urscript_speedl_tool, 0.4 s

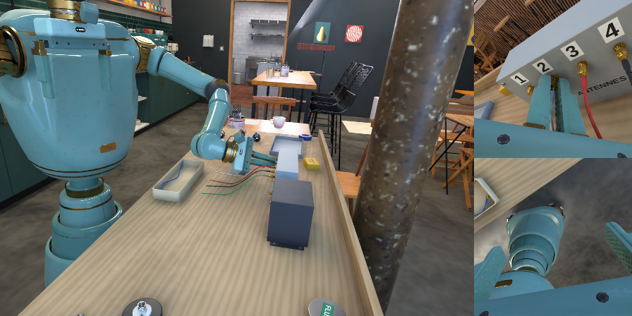R -304 94 598, 0 100 0, -50 0 -87, 110. L 125 334 868, 96 24 11, -12 76 -64, 8. Base. Camera 1255, 2 35 94, 100 -5 0

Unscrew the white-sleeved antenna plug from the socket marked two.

speedl(in_tool([0.000, 0.000, 0.000, 0.00, 0.00, 0.00]), a=5) # right
rq_move(0) # right
speedl(in_tool([-0.001, -0.003, 0.001, -0.79, -0.02, -1.92]), a=5) # left
rq_move(244) # left
set_base([0.000, 0.000, 0.000])
